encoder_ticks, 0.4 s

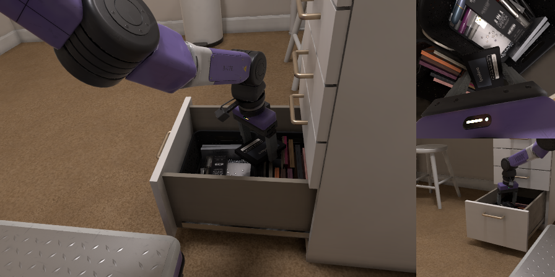R joints -99 -37 102 50 37 -55 18, 673 -407 182, 13 -12 -98, 67 74 0, 84. Torso joints 89. Camera 33 -432 731, 76 20 -62, 17 -98 -11
922,1626,3204,2613,2473,1420,2255,84,89

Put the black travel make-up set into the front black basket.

1025,1645,3146,2771,2435,1337,2245,79,89
